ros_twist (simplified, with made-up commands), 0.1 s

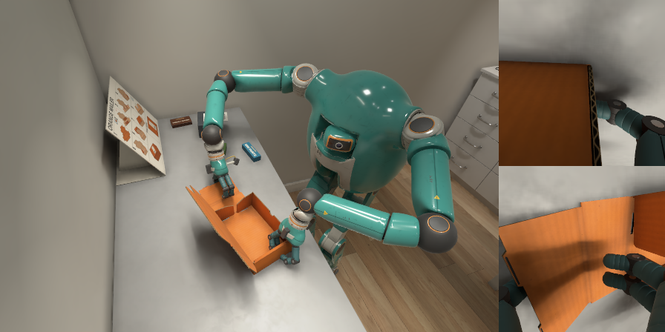R 505 -179 17, 12 40 -91, 15 90 42, 45, tips 0 -32 129, 12 30 130, -12 30 131. L 518 132 3, 36 -4 -93, 12 99 0, 5, tips 0 13 127, 12 -9 126, -12 -8 128. Base. Camera 906 429 831, -48 -56 -68, -77 64 2

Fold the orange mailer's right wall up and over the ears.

right_twist: {linear: {x: -0.009, y: 0.098, z: 0.087}, angular: {x: 0.15, y: -0.03, z: 0.00}}
right_gripper: {position: 0.044}
right_thumb: {thumb_x: 0.000, thumb_y: 0.000, thumb_z: 0.000}
right_index: {index_x: 0.000, index_y: 0.000, index_z: 0.000}
right_middle: {middle_x: 0.000, middle_y: 0.000, middle_z: 0.000}
left_twist: {linear: {x: 0.000, y: 0.000, z: 0.000}, angular: {x: 0.00, y: 0.00, z: 0.00}}
left_gripper: {position: 0.000}
left_thumb: {thumb_x: 0.000, thumb_y: 0.000, thumb_z: 0.000}
left_index: {index_x: 0.000, index_y: 0.000, index_z: 0.000}
left_middle: {middle_x: 0.000, middle_y: 0.000, middle_z: 0.000}
cmd_vel: {linear: {x: 0.000, y: 0.000}, angular: {z: 0.00}}
